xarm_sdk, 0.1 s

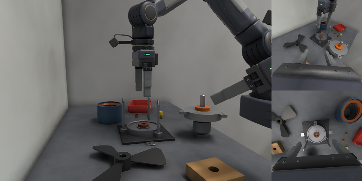R 512 -282 142, 1 0 -100, -24 -97 0, 108. L 443 -35 157, 35 -77 -53, -91 -41 0, 56. Base. Camera 790 266 235, -42 -90 -15, -91 42 -1
right.set_servo_cartesian([512.4, -282.1, 141.9, -180.0, -0.4, -14.0])
right.set_gripper_position(838)
left.set_servo_cartesian([443.2, -35.3, 157.1, -179.9, -58.0, -65.8])
left.set_gripper_position(431)
base.move(0.0, 0.0, 0.0)

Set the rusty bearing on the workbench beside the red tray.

right.set_servo_cartesian([511.1, -280.3, 133.0, -179.8, -0.2, -14.0])
left.set_servo_cartesian([443.2, -35.2, 157.2, -179.9, -58.0, -65.8])
base.move(-0.2, 0.0, 0.0)
